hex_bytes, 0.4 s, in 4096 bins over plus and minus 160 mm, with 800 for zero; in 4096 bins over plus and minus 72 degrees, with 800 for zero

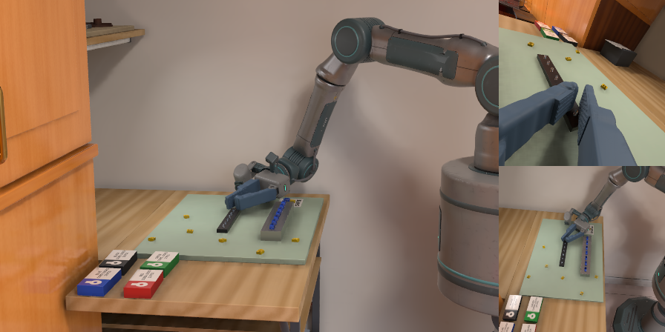R -47 494 1929, -69 23 -69, -72 -8 69, 8. Base. Camera 536, 0 21 98, 100 1 0

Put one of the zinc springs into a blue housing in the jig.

7EF7F8802800800806E1E800800800
